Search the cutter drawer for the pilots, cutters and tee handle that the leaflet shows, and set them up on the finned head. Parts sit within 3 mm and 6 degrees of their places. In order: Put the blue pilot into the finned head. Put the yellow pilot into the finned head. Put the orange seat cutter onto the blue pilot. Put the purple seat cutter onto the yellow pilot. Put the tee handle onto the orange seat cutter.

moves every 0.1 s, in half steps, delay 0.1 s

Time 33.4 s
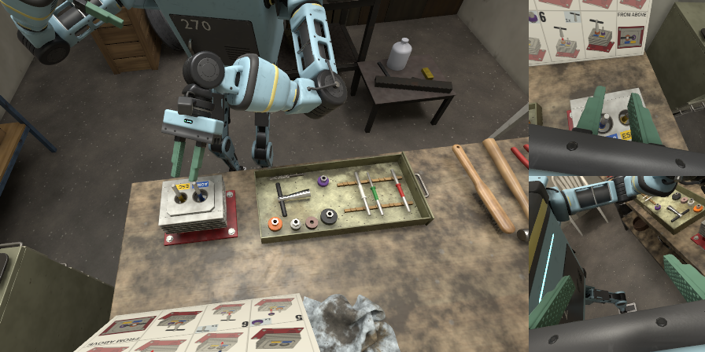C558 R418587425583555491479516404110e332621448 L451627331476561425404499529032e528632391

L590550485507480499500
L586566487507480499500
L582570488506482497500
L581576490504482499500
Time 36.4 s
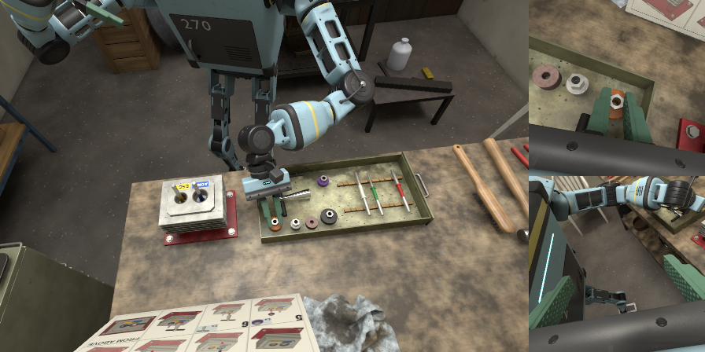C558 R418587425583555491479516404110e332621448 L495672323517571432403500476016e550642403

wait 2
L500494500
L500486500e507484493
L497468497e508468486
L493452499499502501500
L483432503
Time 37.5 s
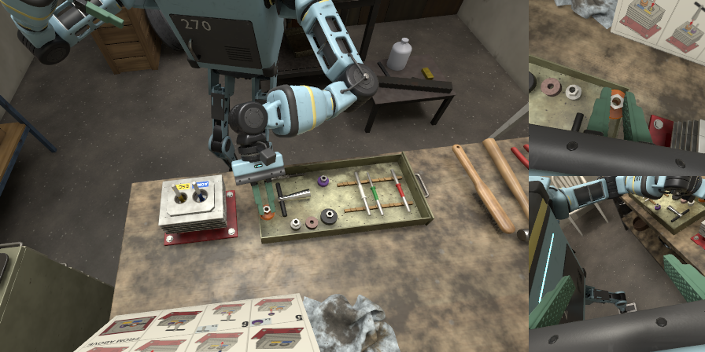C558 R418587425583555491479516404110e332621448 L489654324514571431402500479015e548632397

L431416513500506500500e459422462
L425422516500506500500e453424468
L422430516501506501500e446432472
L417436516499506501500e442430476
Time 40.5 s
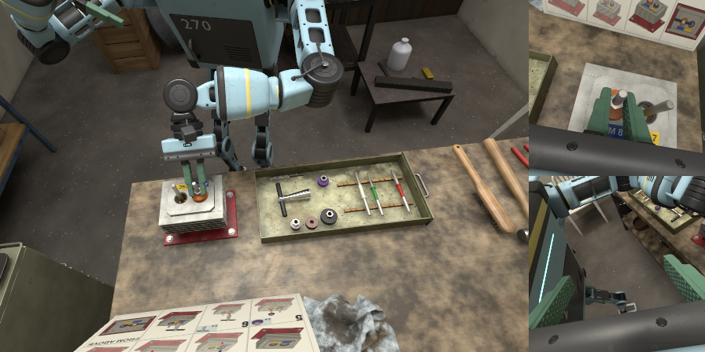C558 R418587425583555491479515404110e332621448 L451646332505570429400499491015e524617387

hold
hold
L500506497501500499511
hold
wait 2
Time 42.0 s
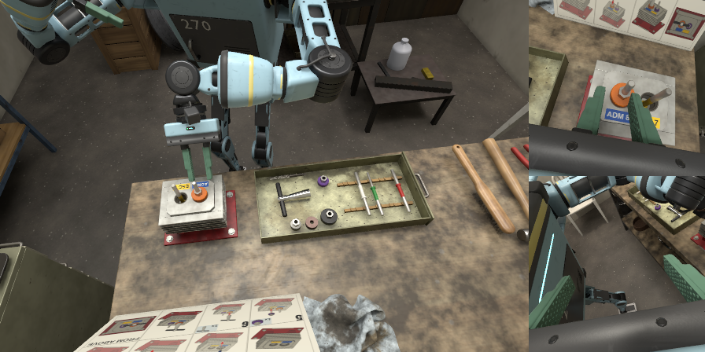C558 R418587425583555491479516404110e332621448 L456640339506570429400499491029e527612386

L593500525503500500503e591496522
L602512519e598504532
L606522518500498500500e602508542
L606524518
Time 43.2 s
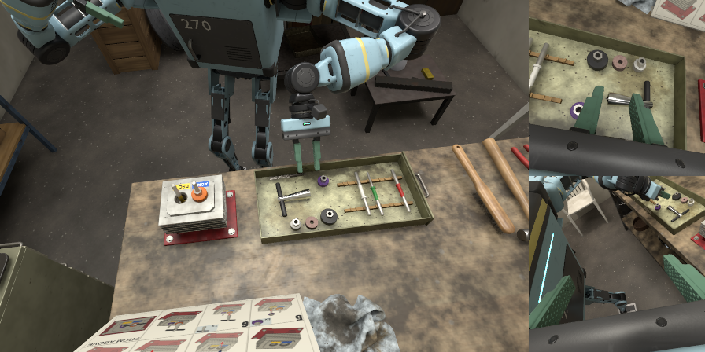C558 R418587425583555491479516404110e332621448 L519656352506571430400499491032e584611420

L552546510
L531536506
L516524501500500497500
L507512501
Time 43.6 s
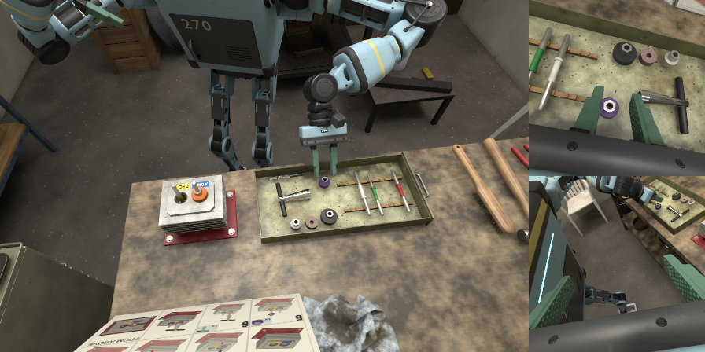C558 R418587425583555491479516404110e332621448 L529665353506571430400499491032e591609430

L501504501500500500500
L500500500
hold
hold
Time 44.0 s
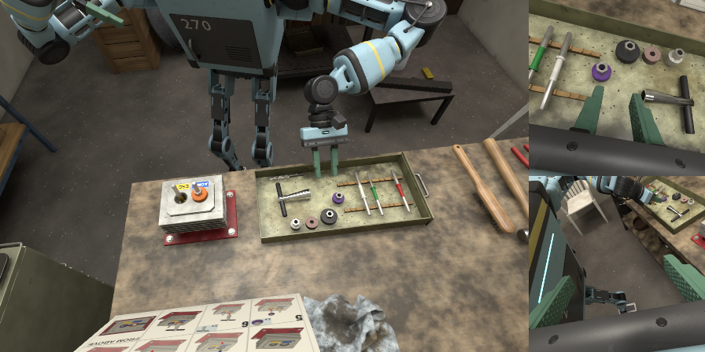C558 R418587425583555491479516404110e332621448 L529666353506571430400500491032e591610430

hold
L510500484500492500495
L521500467500484500500
L534504449500476500500e481506470
L538510439499472499500e477508463
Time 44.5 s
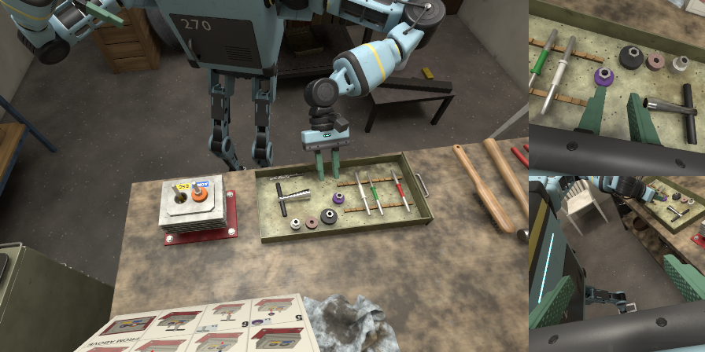C558 R418587425583555491479516404110e332621448 L531666350510571430401500485027e590610428

L530522456499478499500
L515534479501488499500
L506528494
L501518499500498500500
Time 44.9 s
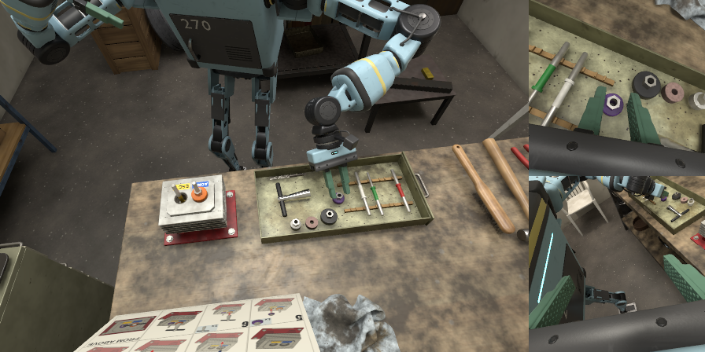C558 R418587425583555491479516404110e332621448 L537670340521571433405500470027e586613423

L500510500
hold
hold
hold
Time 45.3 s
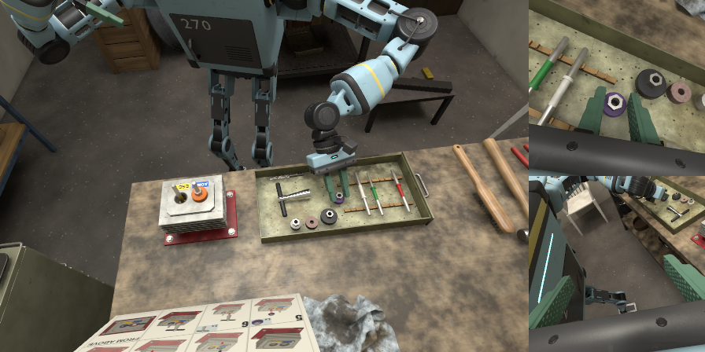C558 R418587425583555491479516404110e332621448 L537673340522571433405500469027e585614422

L501500501500500500472
hold
L500500500
hold
hold
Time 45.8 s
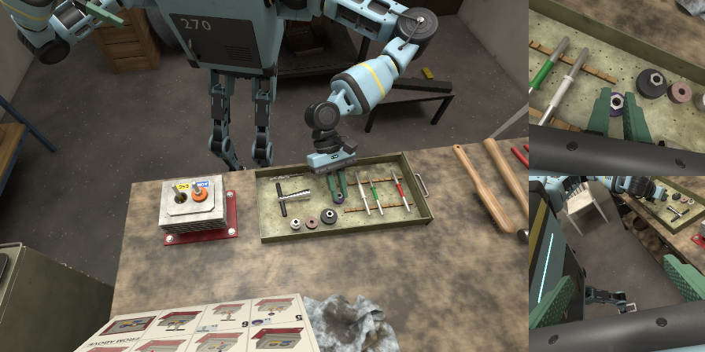C558 R418587425583555491479516404110e332621448 L538673340522571433405500469015e585614422

hold
L500494500
L499486499
L496472499
L487460499500502500500
L472448497500504500500
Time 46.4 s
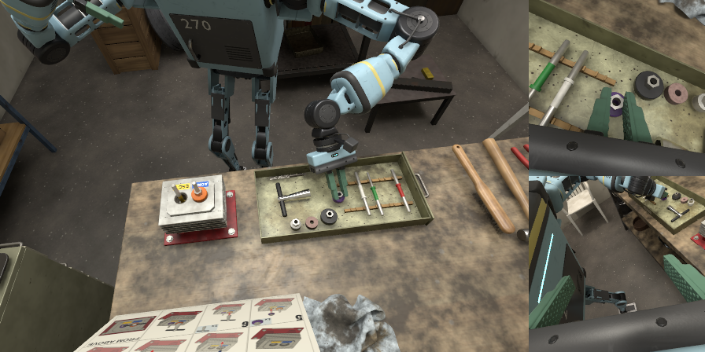C558 R418587425583555491479516404110e332621448 L537670340522571433405500469015e585613422

L456444496500504500500
L436444493500504500500
L421446489500506500500e466494452
L411450488500506500500
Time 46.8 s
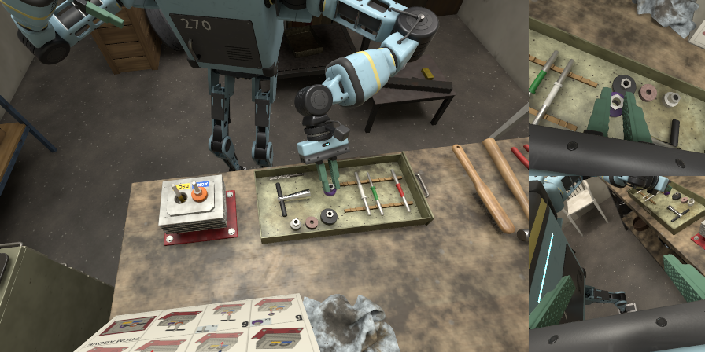C558 R418587425583555491479516404110e332621448 L528659340520571432404500472015e582612418

L407452489500506500500
L407452489499506501500
L405452491499506501500
L404452489500504500500e425486442
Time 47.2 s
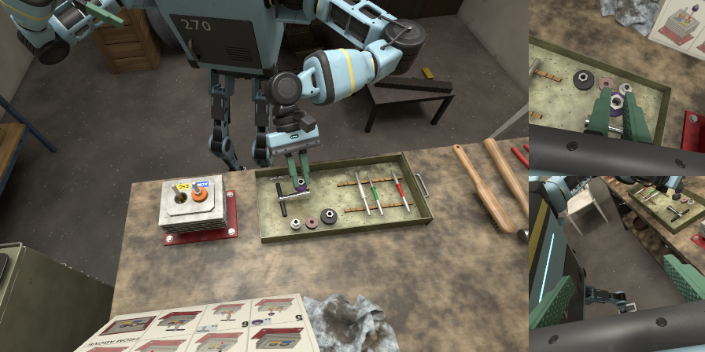C558 R418587425583555491479516404110e332621448 L509648337516571431403500477015e571611406

L404454489500504500500
L404454489500506500500
L402458491500506500500
L402456491499504501500
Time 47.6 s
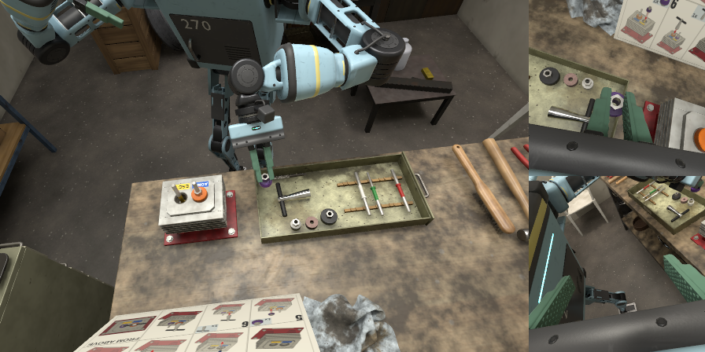C558 R418587425583555491479516404110e332621448 L488638335514571431402500480015e555609394

L402460491499504501500
L401464489500506500500
L398470489500506500500e409476478
L402478491499506501500
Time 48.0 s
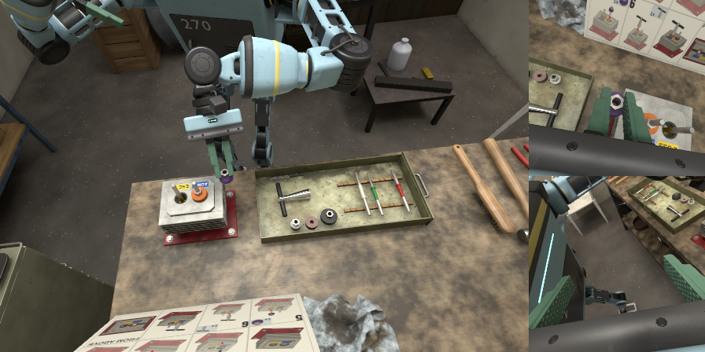C558 R418587425583555491479516404110e332621448 L467629333512571430401500483015e535605387

L405486491497508500500
L418494492499508501500
L434502493500506500500
L455506495500504500500
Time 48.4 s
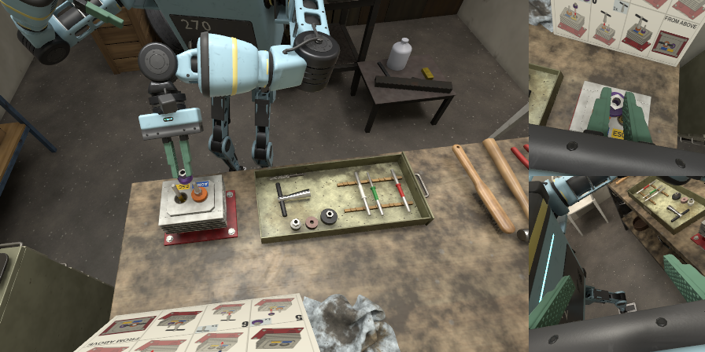C558 R418587425583555491479516404110e332621447 L447626331508570429401500488015e517602385

L472506497499504501500
hold
L497502500
hold
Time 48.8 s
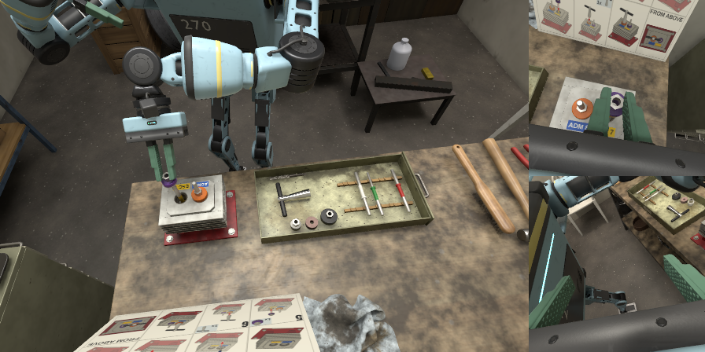C558 R418587425583555491479516404110e332621448 L440627331506570429400499491015e511602385

hold
L501504501
L501508501
L501512501
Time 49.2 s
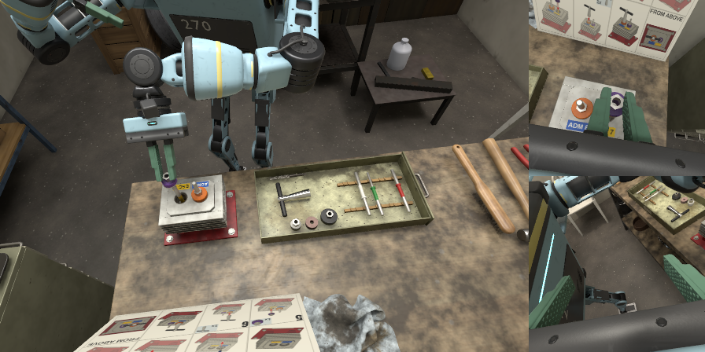C558 R418587425583555491479516404110e332621448 L440628331506570429400499491015e511603385

L501514501499498499500
L501520501
L499526501
L500534500
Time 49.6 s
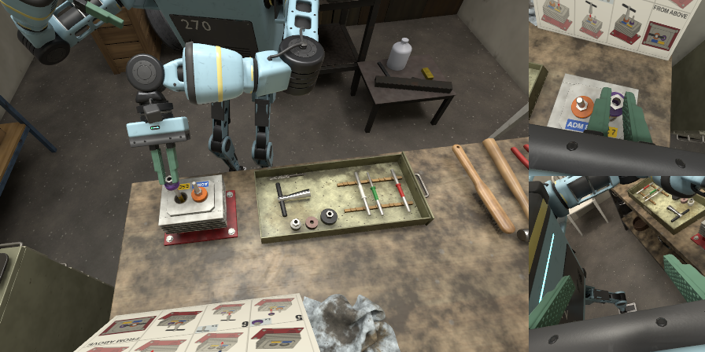C558 R418587425583555491479516404110e332621448 L440632331507570429400500490015e512604385

L501540499
L501548499
L500548500
L500540500
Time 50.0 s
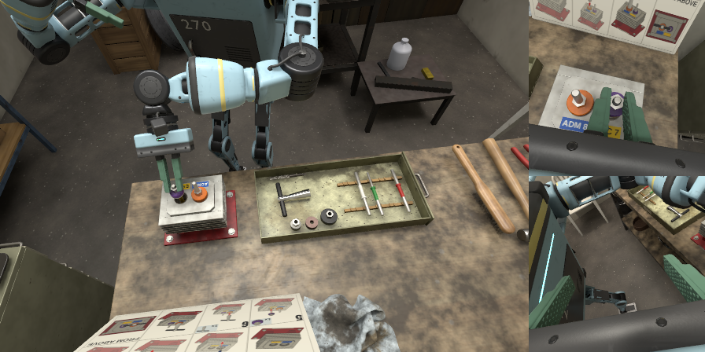C558 R418587425583555491479516404110e332621448 L440641331507570429400499490015e512609385

L501532499
L501520499
L501512499
hold
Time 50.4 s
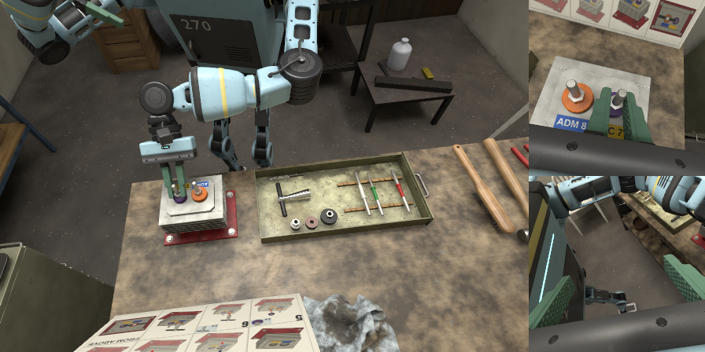C558 R418587425583555491479515404110e332621448 L440646331506570429400499490015e512613386

L501506499501500499500
hold
hold
L501506499500500500511
hold
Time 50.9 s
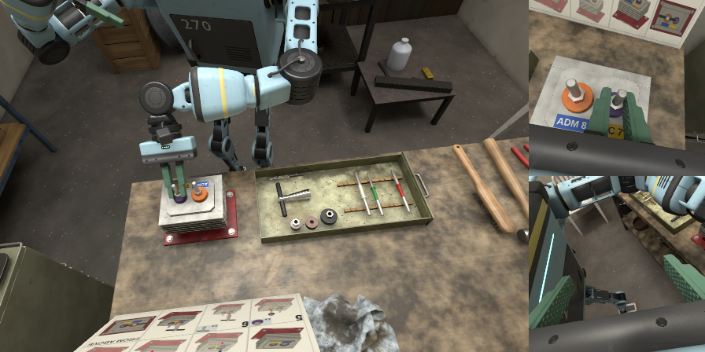C558 R418587425583555491479516404110e332621448 L440646331507570429400500490015e512613386

hold
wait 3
L501500501
L501492507501500499503
L501478518503502497500
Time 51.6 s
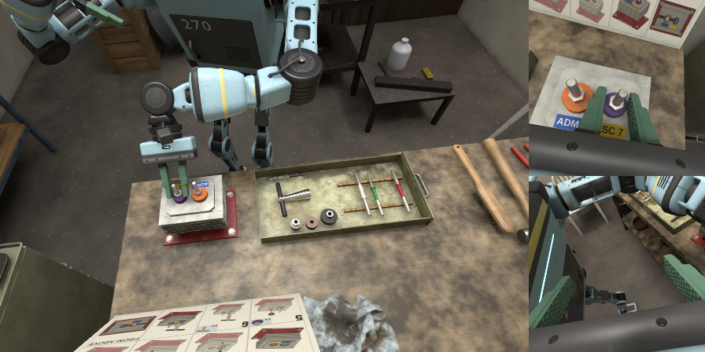C558 R418587425583555491479516404110e332621448 L440647331507570428400499490026e512613386

L503464528504506499500
L514456534510514496500
L531454531516522490504
L552460524523534483500
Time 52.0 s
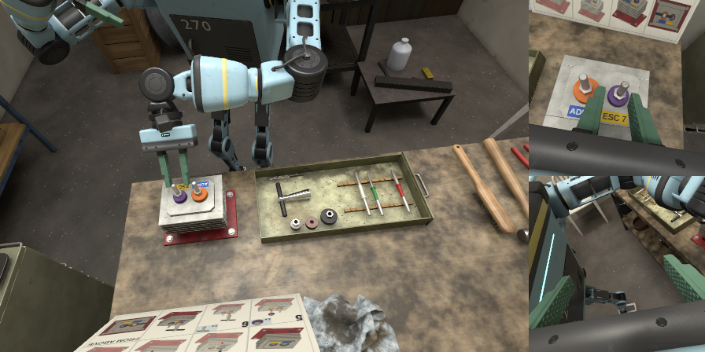C558 R418587425583555491479516404110e332621448 L442640337504572431400502496029e515609385

L569474518532544479500
L581496512537550477500
L588516511538552476503
L589534510537552474500e569494515
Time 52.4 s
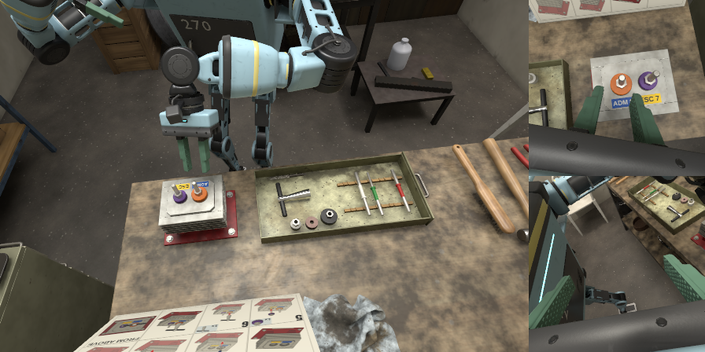C558 R418587425583555491479516404110e332621448 L456635341498585447405515527033e531604386

L586546510537552474500e555498515
L586558510535550476500
L586566510535550476500
L586568510534550477500
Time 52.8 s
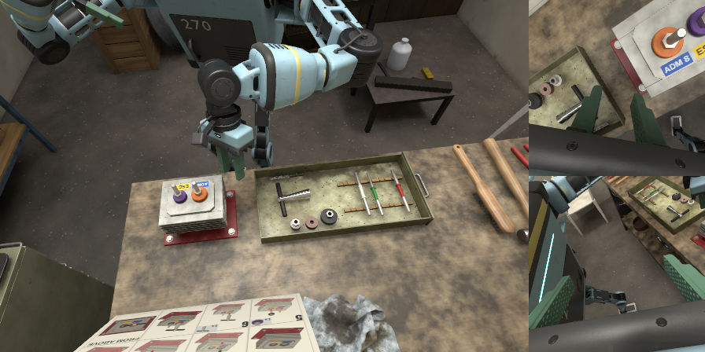C558 R418587425583555490479515404110e332621448 L474644343501596471426520565036e544604389

L583564510534548477500
L583562510532546476500
L579560508530544479500
L566552507525538483500
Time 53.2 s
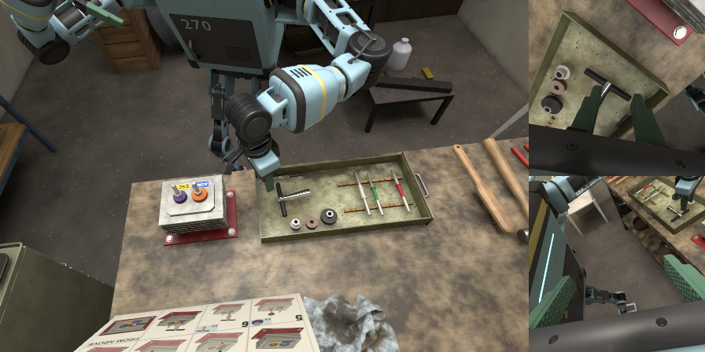C558 R418587425583555491479516404110e332621448 L493659344513599494457511590036e549608392

L552542504520530486500
L531528503513518490500
L516518501506508494500
hold
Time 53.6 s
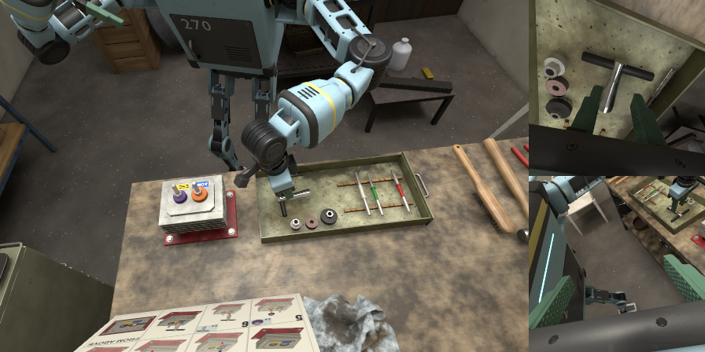C558 R418587425583555491479516404110e332621448 L504668345524597505479500598036e550611392

L501504501
L500500500
hold
hold
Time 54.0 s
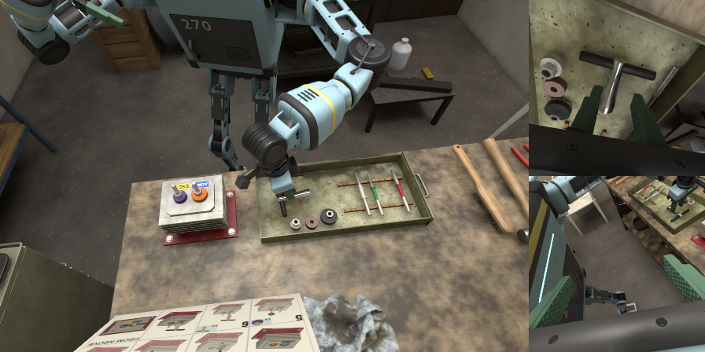C558 R418587425583555491479516404110e332621448 L505669345525597505480500598036e550611392

hold
L501508499500502500500
L504516496500506500500
L506526494500506500500
L506532494500506500500
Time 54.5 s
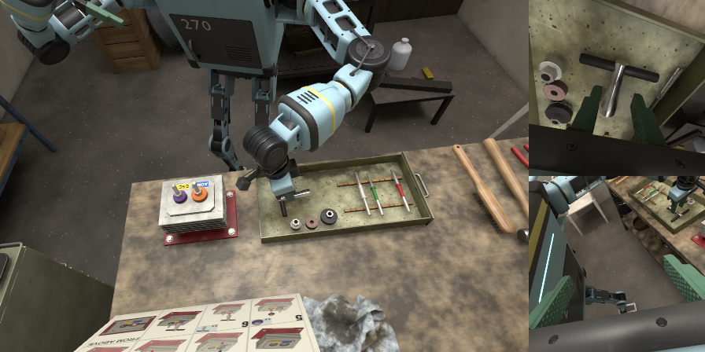C558 R418587425583555491479516404110e332621448 L506671344525597504483500598036e550612392

L503534497
L501528499
L500520500
L500514500
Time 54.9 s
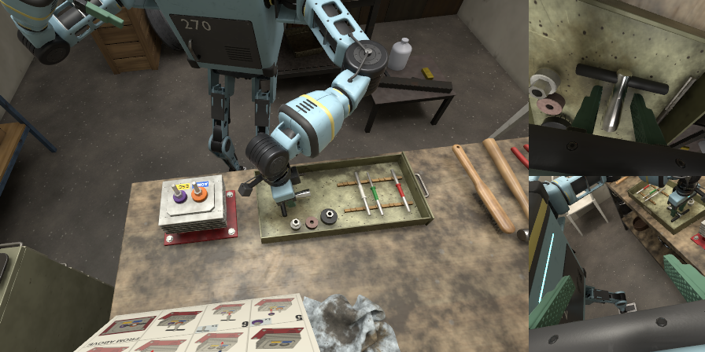C558 R418587425583555491479516404110e332621448 L506678344525597504485500599036e550614393

hold
L500502500
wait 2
L500500500500500500464
hold
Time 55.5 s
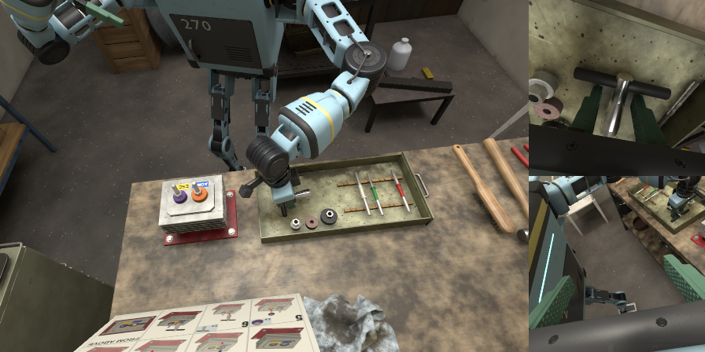C558 R418587425583555491479516404110e332621448 L506679344525597504485500599036e549615393

hold
hold
hold
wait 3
L500494500
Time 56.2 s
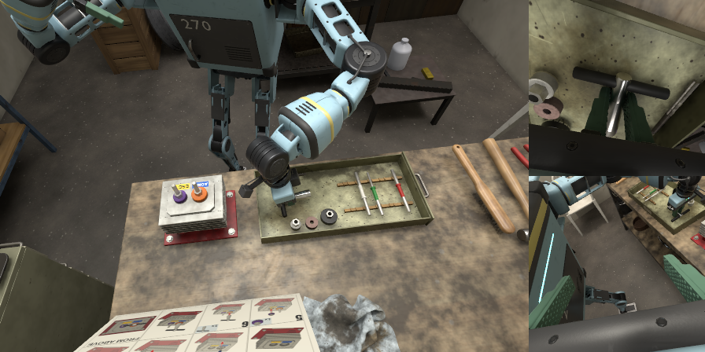C558 R418587425583555491479516404110e332621448 L506679344525597504485500599018e549615393

L499484501
L496466499497498500500
L492454497493494504500
L482440499486484511500
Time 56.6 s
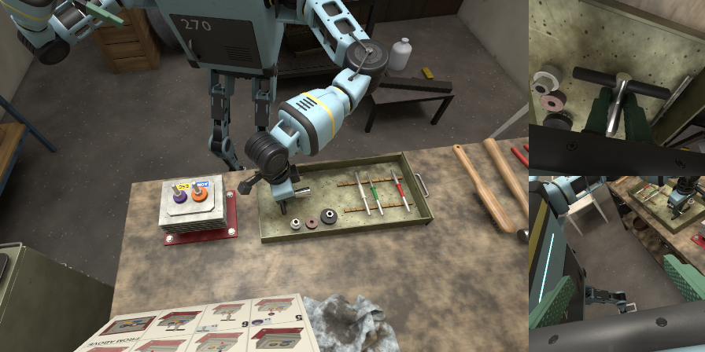C558 R418587425583555491479516404110e332621448 L505674344525597503483501599018e550614393

L472434497479474516500
L458434495469462523500
L449438492461454528500
L445440490455450531500e527486513
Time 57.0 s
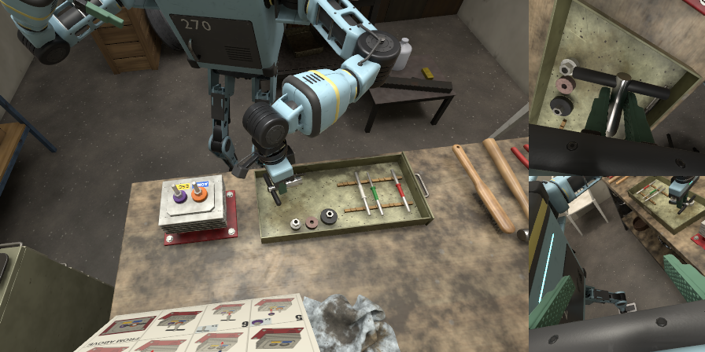C558 R418587425583555491479516404110e332621448 L498661343511599488461515591018e554610394

L443438492453446533500
L443438492453446533500
L445436490452446534500
L446436492452446534500
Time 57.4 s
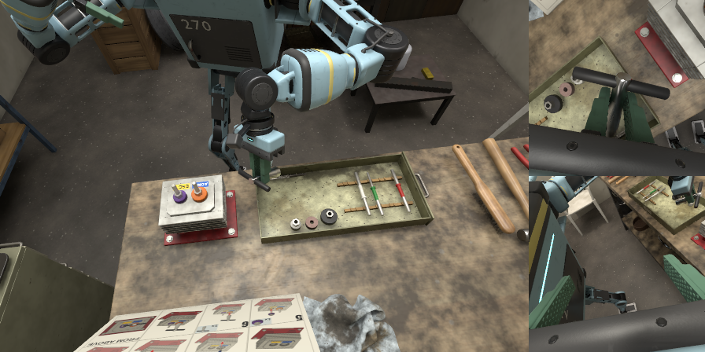C558 R418587425583555491479516404110e332621448 L486647341498590456425528560018e558607396

L448436490452446534500
L452436492453446533500
L453438493456448533500
L459444496461454528500e442496476
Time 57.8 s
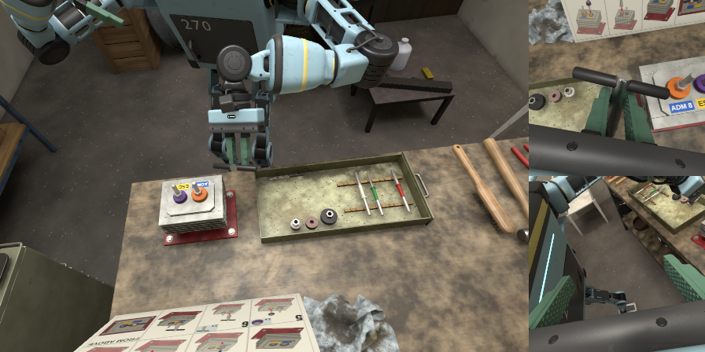C558 R418587425583555491479516404110e332621448 L475633340500568427403518517018e552608393

L466452497466462523500e448476479
L476464499475472517500e460466483
L486480500484482510500e476470490
L496490499493492504500e487482496
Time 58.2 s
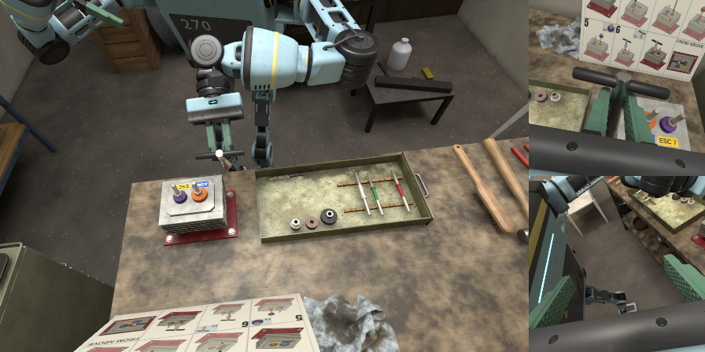C558 R418588425583555491479516404110e332621448 L469624340510552415401502490018e541605389

Le497492500
hold
hold
L492494497494500500500e492492497
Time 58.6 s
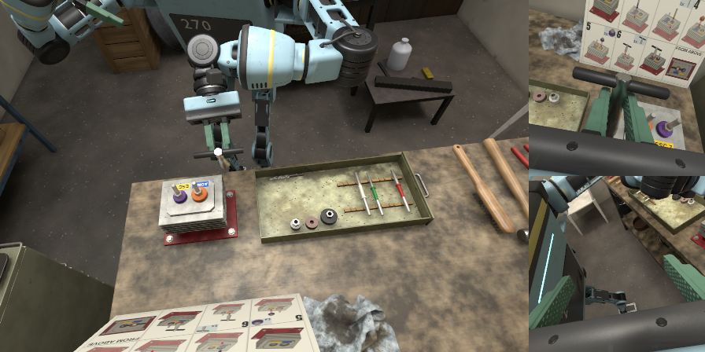C558 R418587425583555491479516404110e332621448 L469623339511550414401501488018e540602388

L482486493489500500500e483480494
L465482487479500499500e466468492
L449484480472500497500e448462490
L442492476466500497500e433462490
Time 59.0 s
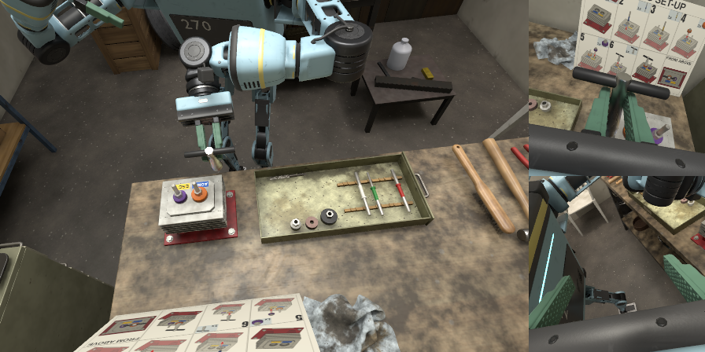C558 R418587425583555491479515404110e332621448 L463621337511540409401500488018e536599387

L442498476465500496500e429466492
L457502483473500496500e445476496
L473500490484500499500e462488499
L487500496492500500500e483496500
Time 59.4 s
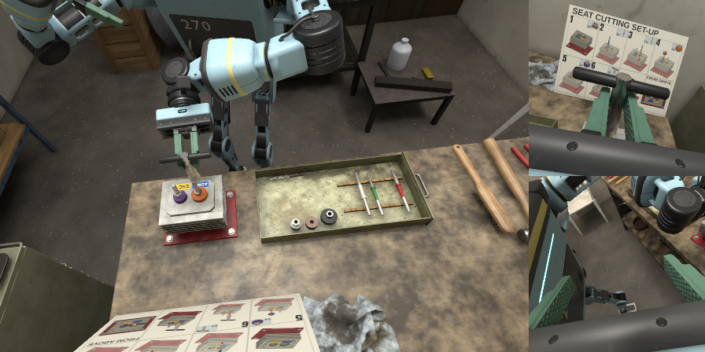C558 R418587425583555491479516404110e332621448 L452620333512519403401499488018e522592386

hold
hold
hold
L500506500e500496500
